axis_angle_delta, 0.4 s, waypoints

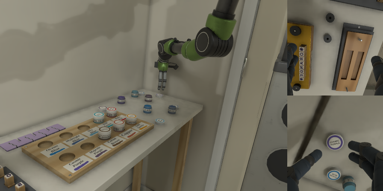R 464 -517 65, -1 2 -100, -57 82 2, 46, tips 0 -32 145, 12 31 147, -12 32 147. L 409 640 119, -7 -8 -99, -100 -5 7, 126, tips 0 75 145, 12 -74 147, -12 -74 147. Base. Camera -63 523 378, 49 -81 -31, -84 -54 8

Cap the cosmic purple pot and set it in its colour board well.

right position: 0.0 0.1 -5.0; gripper: 4.6; thumb: 0.0 0.0 0.0; index: 0.0 0.0 0.0; middle: 0.0 0.0 0.0
left position: 0.0 0.0 0.0
base: 0.0 0.0 0.0
